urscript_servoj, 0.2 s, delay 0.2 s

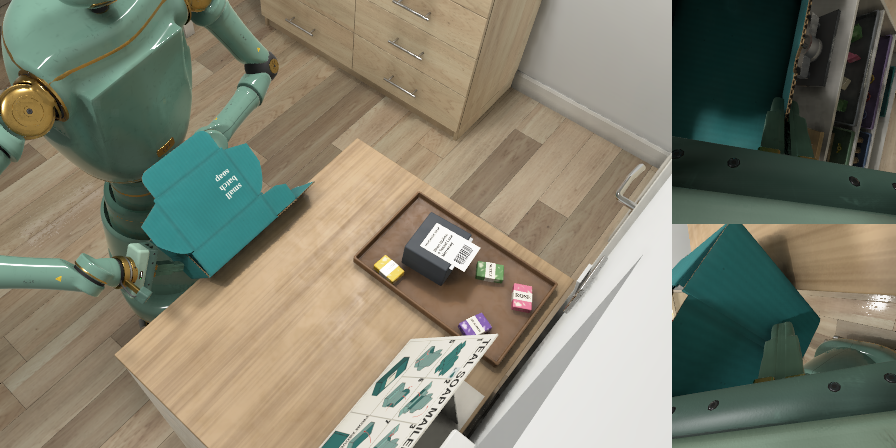R joints 46 80 -76 122 -72 22 -5, 378 -224 834, 30 73 -61, 17 -67 -72, 0. L joints 29 27 -80 116 -7 -59 2, 370 -47 777, 65 -57 -50, -57 7 -82, 3. Torso joints 289. Base. Camera 1039 -605 2061, -29 46 -84, 83 56 2
servoj([0.7998, 1.4050, -1.3345, 2.1302, -1.2523, 0.3827, -0.0860]) # right
rq_move(255) # right
servoj([0.5048, 0.4654, -1.3984, 2.0247, -0.1234, -1.0246, 0.0269]) # left
rq_move(249) # left
set_torso([0.289])
set_base([0.000, 0.000, 0.0000])

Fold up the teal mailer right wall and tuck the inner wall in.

servoj([0.7988, 1.4155, -1.3363, 2.1400, -1.2576, 0.3878, -0.0770]) # right
rq_move(162) # right
servoj([0.5037, 0.4607, -1.3964, 2.0234, -0.1165, -1.0360, 0.0268]) # left
rq_move(255) # left
